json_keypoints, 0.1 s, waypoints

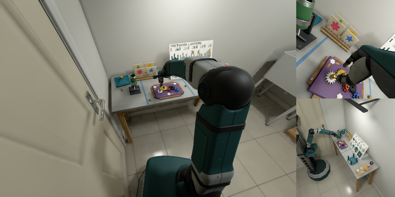R 624 172 108, 1 0 -100, 96 27 1, 16, tips 15 25 124, 15 68 125, 7 44 74. Base. Head 8 49. Camera 17 184 622, 65 9 -76, 13 -99 0
{"arm": {"points": [623.4, 172.2, 227.5, 607.0, 167.4, 107.4, 641.2, 177.0, 107.6], "thumb": [14.9, 25.4, 124.2], "index": [15.3, 68.2, 125.0], "middle": [6.5, 43.9, 73.9]}, "base": [0.0, 0.0, 0.000], "head": [0.133, 0.855]}

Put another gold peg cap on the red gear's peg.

{"arm": {"points": [600.2, 191.8, 226.5, 583.4, 186.1, 106.5, 617.2, 197.0, 106.5], "thumb": [15.0, 25.2, 124.2], "index": [15.1, 68.5, 124.8], "middle": [6.5, 43.9, 73.2]}, "base": [0.0, 0.0, 0.001], "head": [0.137, 0.855]}
